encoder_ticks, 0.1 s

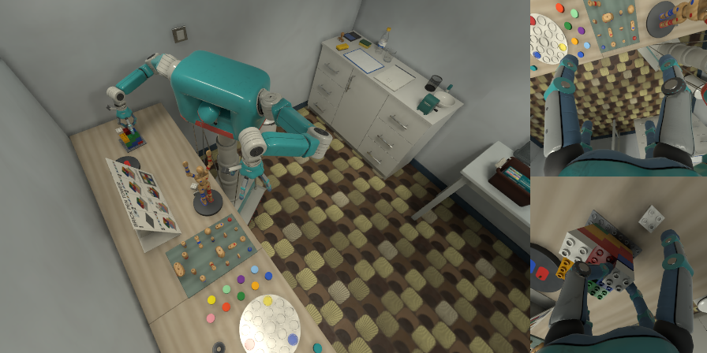R joints -41 50 26 112 61 -79 -157, 153 -579 103, 9 4 -99, -83 56 -6, 25, tips 0 -19 122, 75 0 122, 0 20 122, -85 0 118. L joints 87 75 -51 95 -73 115 -46, 431 350 518, 0 0 -100, -1 -100 0, 126, tips 0 73 123, 73 0 123, 0 -73 123, -73 0 123. Torso joints 565. Base. Camera 887 543 1321, -52 -16 -84, -39 92 7
1577,2612,2343,3326,2746,1146,265,25,0,-19,122,75,0,122,0,20,122,-85,0,118,3040,2896,1465,3128,1215,3354,1530,126,0,73,123,73,0,123,0,-73,123,-73,0,123,565,0,0,2048

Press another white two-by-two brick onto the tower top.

1578,2611,2342,3324,2746,1147,265,11,0,4,109,75,0,122,0,-14,98,-85,0,118,3041,2895,1465,3127,1214,3354,1530,126,0,73,123,73,0,123,0,-73,123,-73,0,123,565,0,0,2048
